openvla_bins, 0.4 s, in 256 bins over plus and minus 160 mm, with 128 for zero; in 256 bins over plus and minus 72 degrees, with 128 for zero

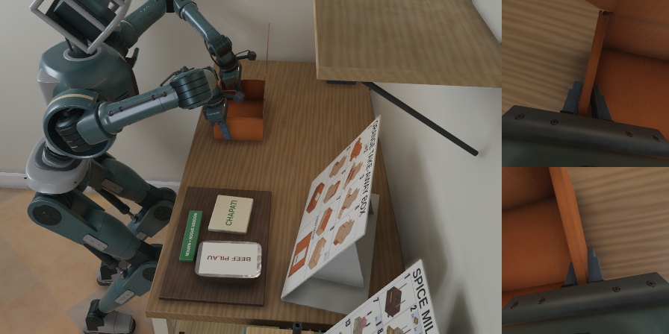R -74 -105 1619, 28 75 60, -5 63 -77, 9. L -31 -259 1803, 33 66 68, -6 73 -68, 20. Base. Camera 968, 1 -77 -63

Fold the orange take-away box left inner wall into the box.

128 128 128 128 128 128 12 129 129 135 133 129 127 41 128 128 128
